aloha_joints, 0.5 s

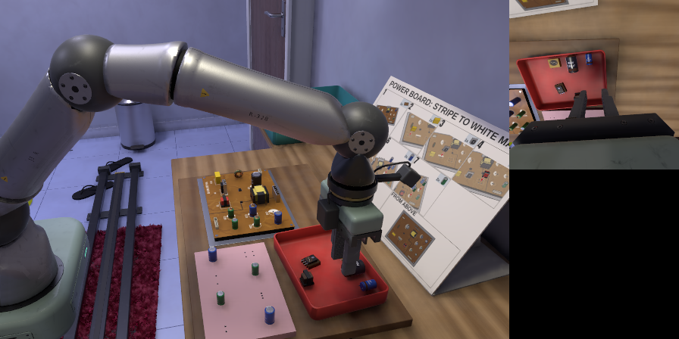R joints 28 39 11 69 -7 73 -21, 617 -230 111, 0 0 -100, 6 -100 0, 27. Torso joints 341. Base. Camera 381 -693 561, 17 85 -49, 98 -21 -1
[0.490, 0.677, 0.191, 1.205, -0.126, 1.267, -0.367, 0.25, 0.341, 0.000, 0.000, 0.000]

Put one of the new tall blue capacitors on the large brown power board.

[0.622, 0.439, 0.169, 1.605, -0.082, 1.105, -0.445, 0.25, 0.341, 0.000, 0.000, 0.000]
